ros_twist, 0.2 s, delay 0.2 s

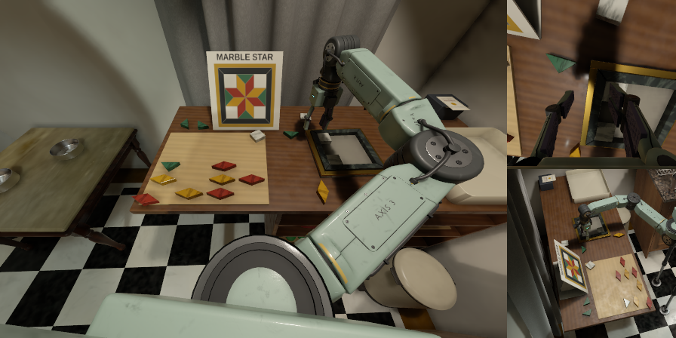R 792 -177 891, 0 0 -100, 27 -96 0, 59. Base. Camera 231 7 1303, 61 6 -79, 10 -100 0

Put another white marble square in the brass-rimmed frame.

twist: {linear: {x: -0.006, y: 0.223, z: -0.002}, angular: {x: 0.02, y: 0.04, z: 0.38}}
gripper: {position: 0.059}
cmd_vel: {linear: {x: 0.000, y: 0.000}, angular: {z: 0.00}}
